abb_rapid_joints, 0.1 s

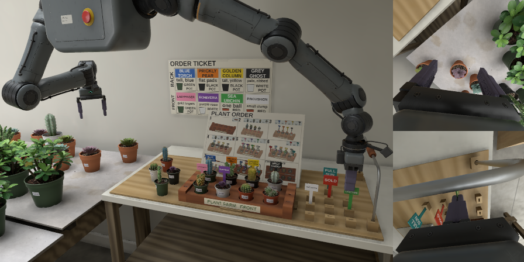R joints 42 62 -94 31 -42 25 -28, 297 -730 114, 0 0 -100, -99 -17 0, 1. L joints -35 6 9 138 36 -107 16, 213 347 272, 0 0 -100, -82 58 0, 94. Torso joints 710. Base. Camera -712 -786 567, 82 51 -27, 52 -85 -3
T_ROB_R: MoveAbsJ [41.5,61.8,-94.2,31.3,-42.4,24.8,-28.2], vmax, fine, tool0;
T_ROB_R: g_MoveTo 1.1;
T_ROB_L: MoveAbsJ [-34.9,6.3,8.8,138.2,36.5,-107.4,15.8], vmax, fine, tool0;
T_ROB_L: g_MoveTo 94.0;
Set_torso [710.1];
Set_base [0.0,0.0,0.0];

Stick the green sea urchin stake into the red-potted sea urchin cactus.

T_ROB_R: MoveAbsJ [43.6,68.6,-91.6,41.7,-45.7,20.0,-28.2], vmax, fine, tool0;
T_ROB_R: g_MoveTo 0.2;
